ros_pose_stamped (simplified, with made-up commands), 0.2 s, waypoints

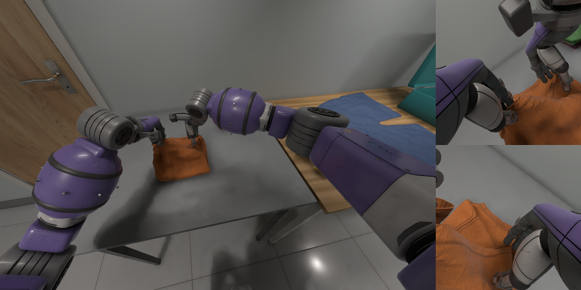R 615 5 854, -16 9 -98, 98 14 -15, 45, tips 15 17 125, 21 77 126, 4 77 126, -12 78 122. L 559 107 921, 14 -8 -99, -98 14 -15, 1, tips 16 -41 123, 21 -57 125, 4 -58 125, -12 -53 122. Base. Head -11 47. Camera 173 -16 1284, 67 -14 -73, -20 -98 0
right_pose: {position: {x: 0.6146, y: 0.0048, z: 0.8545}, orientation: {x: -0.657, y: -0.748, z: 0.021, w: 0.089}}
right_gripper: {position: 0.0453}
right_thumb: {thumb_x: 0.0148, thumb_y: 0.0170, thumb_z: 0.1245}
right_index: {index_x: 0.0213, index_y: 0.0773, index_z: 0.1259}
right_middle: {middle_x: 0.0039, middle_y: 0.0774, middle_z: 0.1256}
right_ring: {ring_x: -0.0125, ring_y: 0.0776, ring_z: 0.1217}
left_pose: {position: {x: 0.5593, y: 0.1072, z: 0.9214}, orientation: {x: -0.651, y: 0.754, z: -0.079, w: 0.027}}
left_gripper: {position: 0.0011}
left_thumb: {thumb_x: 0.0159, thumb_y: -0.0415, thumb_z: 0.1231}
left_index: {index_x: 0.0208, index_y: -0.0571, index_z: 0.1249}
left_middle: {middle_x: 0.0041, middle_y: -0.0581, middle_z: 0.1250}
left_ring: {ring_x: -0.0125, ring_y: -0.0534, ring_z: 0.1218}
base: {forward: 0.0000, left: 0.0000, turn_left: 0.000}
head: {pan: -0.200, tilt: 0.821}

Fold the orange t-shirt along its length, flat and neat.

right_pose: {position: {x: 0.6082, y: 0.0036, z: 0.8608}, orientation: {x: -0.656, y: -0.749, z: 0.020, w: 0.090}}
right_gripper: {position: 0.0499}
right_thumb: {thumb_x: 0.0148, thumb_y: 0.0150, thumb_z: 0.1245}
right_index: {index_x: 0.0212, index_y: 0.0784, index_z: 0.1259}
right_middle: {middle_x: 0.0039, middle_y: 0.0780, middle_z: 0.1256}
right_ring: {ring_x: -0.0125, ring_y: 0.0793, ring_z: 0.1217}
left_pose: {position: {x: 0.5593, y: 0.1074, z: 0.9212}, orientation: {x: -0.651, y: 0.754, z: -0.079, w: 0.027}}
left_gripper: {position: 0.0004}
left_thumb: {thumb_x: 0.0159, thumb_y: -0.0440, thumb_z: 0.1220}
left_index: {index_x: 0.0207, index_y: -0.0541, index_z: 0.1239}
left_middle: {middle_x: 0.0042, middle_y: -0.0567, middle_z: 0.1240}
left_ring: {ring_x: -0.0125, ring_y: -0.0533, ring_z: 0.1218}
base: {forward: -0.0002, left: -0.0001, turn_left: 0.000}
head: {pan: -0.197, tilt: 0.821}
